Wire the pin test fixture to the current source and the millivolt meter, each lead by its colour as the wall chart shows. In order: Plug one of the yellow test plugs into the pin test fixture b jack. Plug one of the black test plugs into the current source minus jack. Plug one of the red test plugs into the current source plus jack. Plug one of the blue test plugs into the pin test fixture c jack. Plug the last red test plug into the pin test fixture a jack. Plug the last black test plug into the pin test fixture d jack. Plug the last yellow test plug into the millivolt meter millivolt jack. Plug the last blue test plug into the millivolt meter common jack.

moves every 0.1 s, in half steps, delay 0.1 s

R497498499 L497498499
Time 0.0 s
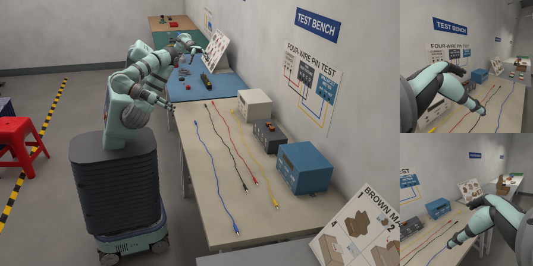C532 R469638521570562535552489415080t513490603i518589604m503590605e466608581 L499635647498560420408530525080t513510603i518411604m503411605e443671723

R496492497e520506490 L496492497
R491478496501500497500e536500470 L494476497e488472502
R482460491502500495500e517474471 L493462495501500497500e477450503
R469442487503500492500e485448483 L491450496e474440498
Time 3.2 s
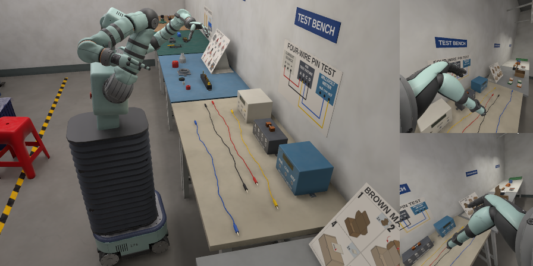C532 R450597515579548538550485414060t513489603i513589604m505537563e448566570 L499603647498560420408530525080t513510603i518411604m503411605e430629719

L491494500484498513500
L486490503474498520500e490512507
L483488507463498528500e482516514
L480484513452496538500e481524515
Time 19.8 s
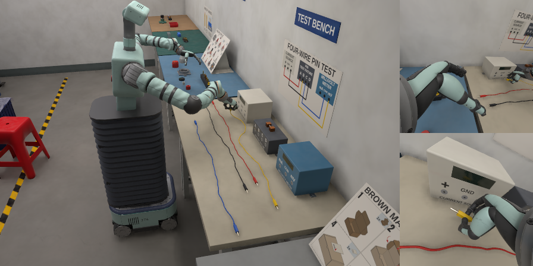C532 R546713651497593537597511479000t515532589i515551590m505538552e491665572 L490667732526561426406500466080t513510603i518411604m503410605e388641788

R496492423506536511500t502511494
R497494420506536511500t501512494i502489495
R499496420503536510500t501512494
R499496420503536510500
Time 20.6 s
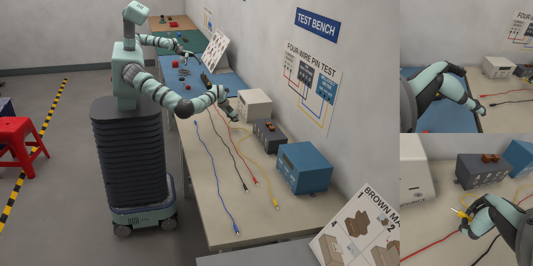C532 R546711617506589545568529433000t515532589i516550591m505538552e482660553 L490667732526561426406500466080t513510603i518411604m503410605e388641788

R508506424505536509500
R511508426505536509500
R515508429506536511500
R518508434504536512500
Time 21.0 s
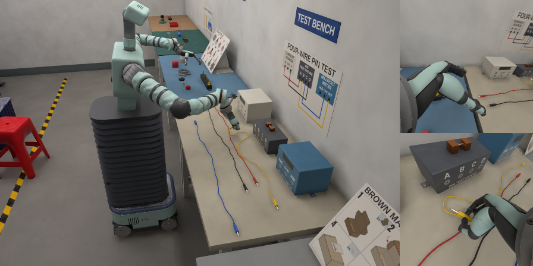C532 R548713600513588546545536418000t515532590i516551591m505538552e479656547 L490667732526562426406500466080t513510603i518411604m503410605e388641788

R522508442503534510500
R528510454504530507500
R532508466502522504500i501495497
R534506483t501507496i501493497
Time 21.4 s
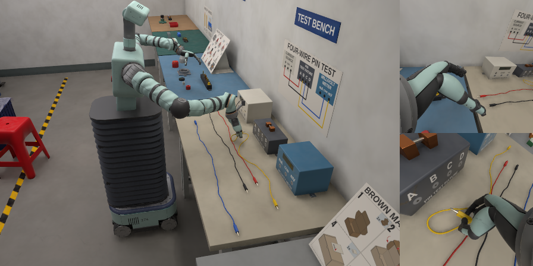C532 R553716587518587545519542411000t515532590i516551591m505538552e479656547 L490667732526562426406500466080t513510603i518411604m503410605e388641788

R528504492t501509495i501492496
R512500498t501510495i501491496
R504496500t501507496i501494497
R500498500t501505498i501495498
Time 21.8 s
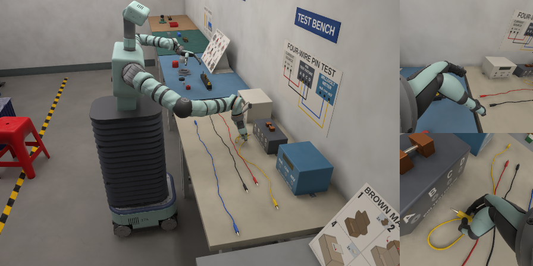C532 R559717584519588544516542411000t515532590i515550590m505538552e482657551 L490667732526562426406500466080t513510603i518411604m503410605e388641788

hold
hold
hold
hold
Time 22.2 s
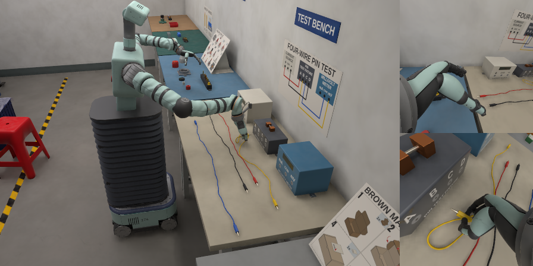C532 R560717584519588544516542411000t515531590i515551591m505538552e482657551 L490667732526562426406500466080t513510603i518411604m503410605e388641788

R515496503501504502500
R533496508499506503500
R538498508499506503500t501506497
R532498506t501508496i501493497
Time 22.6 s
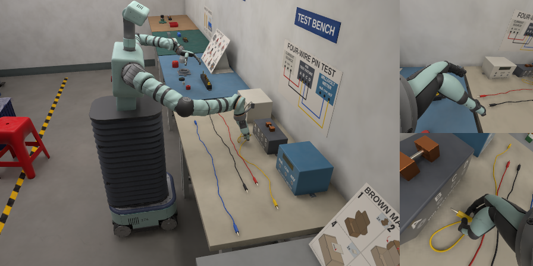C532 R563717585519588544513542410000t515531590i515551591m505538552e485658555 L490667732527562426406500466080t513510603i518411604m503410605e388641788

R524496503t501509495i501492496
R517496502t502510494i502491495
Rt501506497i501495498
Rt501505498
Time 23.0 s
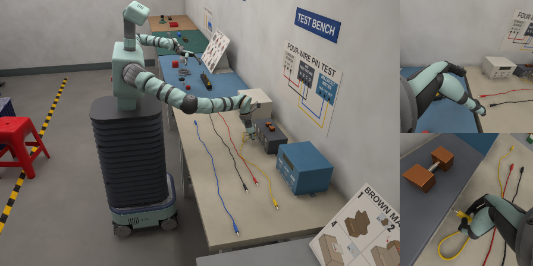C532 R570717586519588544511542410000t515532590i515550590m505538552e489658562 L490667732526562426406500466080t513510603i518411604m503410605e388641788

hold
hold
Rt501505497
R500496500t501507496i501494497
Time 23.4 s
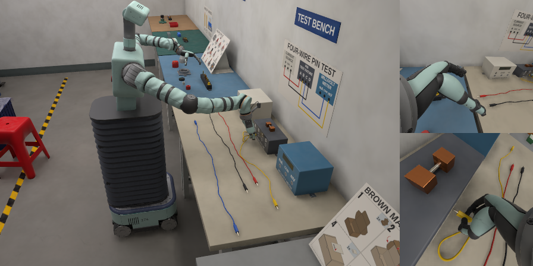C532 R570717586519588544511542410000t515532590i515551591m505538552e489658562 L490667732526562426406500466080t513510603i518411604m503410605e388641788

R510496502t501510494i501491495m500500501
R518496504t502511493i502490494
R522496507t503513492i503487493
R520496508t503515491i503486492
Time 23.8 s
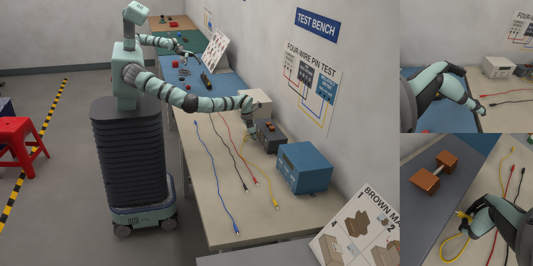C532 R572717587519588544511542410000t514532589i515550590m505538553e491658566 L489667732527562426406500466080t513510603i518411604m503410605e389641788

R517494507t505517490i504484490
R517494507t506518488i504482488m500500499
R517494507t508520487i505480486
R514494506t507519487
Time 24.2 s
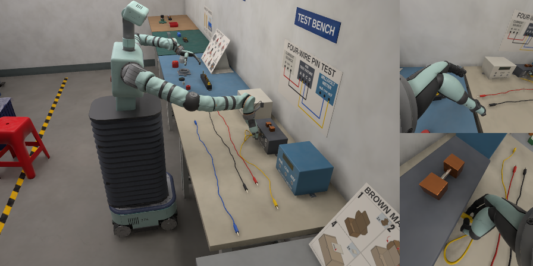C532 R574717587519588544511542410000t511534588i515551590m505538553e492658570 L489667732527562426406500466080t513510603i518411604m503410605e389641788

Rt507520487
R505492504
hold
hold
R501494502t507516489i504483489
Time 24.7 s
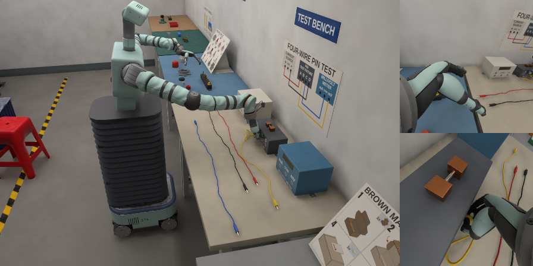C532 R575717588519588543511542410000t511534588i515551590m505538552e493658571 L489667732527562426406500466080t513510603i518411604m503410605e389641788

R497496499t506512493i503486493
R497496499t505508496i502490495
R495496498t503505498i501493497
Rt503503499i501495498
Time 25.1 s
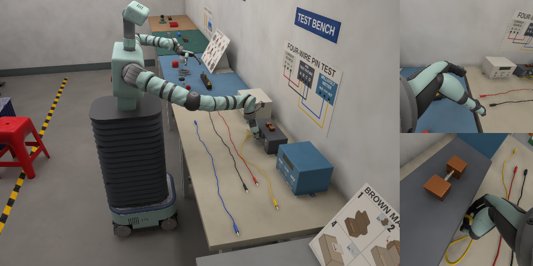C532 R575717588519588543511542410000t512533589i515551591m505538552e492658570 L490667732526562426406500466080t513510603i518411604m503410605e389641788

R497498499t502503499i501496498
Rt502501500i500498500m500500501
Rt502501500i500499500m500500502
Rm500499503
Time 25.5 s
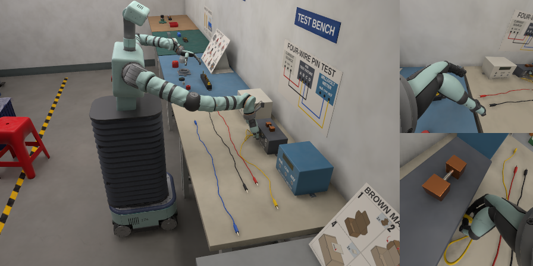C532 R575717587519588544511542410000t513532590i515551591m505538553e492658569 L490667732527562426406500466080t513510603i518411604m503410605e388641788

Rm500499503
Rt500501500
R498498501m500500502
hold
Rm500500502
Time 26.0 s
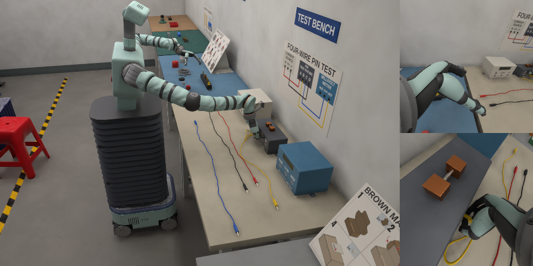C532 R575717588519588544511542410000t513531590i515552592m505537557e492658569 L490667732526562426406500466080t513510603i518411604m503410605e388641788

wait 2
R496498500t501500500i500499500
R493496499t500500499i500499500m500500499
R484484499499496498500t500499500i500501500
R474470502498490496500t500498500i500502500
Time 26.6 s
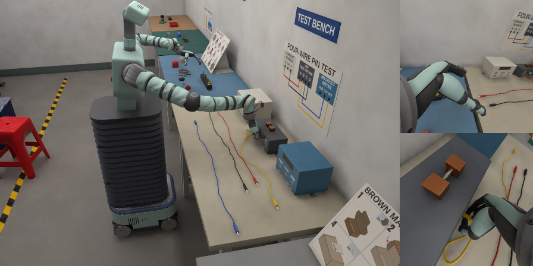C532 R574717588519588544512542410001t514531590i515552592m505537557e492658568 L490667732526562426406500466080t513510603i518411604m503410605e388641788

R461464516497480495500t500497500i500502499
R449464536496470493500t500496500i500500498
R440468558498464492500t499490501i500499497m500500502
R437474569495464491500t500491501i500499497m500500504
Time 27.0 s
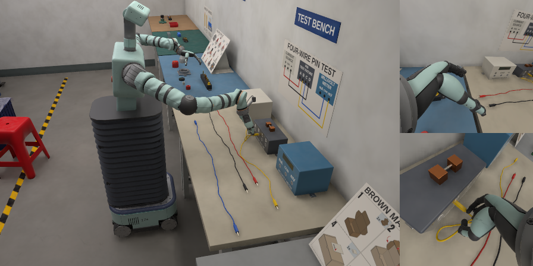C532 R565711592516588544530539413007t513528590i514559592m505537557e487657558 L490667731526562426406500466080t513510603i518411604m503410605e388641788

R438482575495464491500i499501500m500500504
R439488579496464493500m500500503
R439494581496464493500m500500502
R438494584496464493500
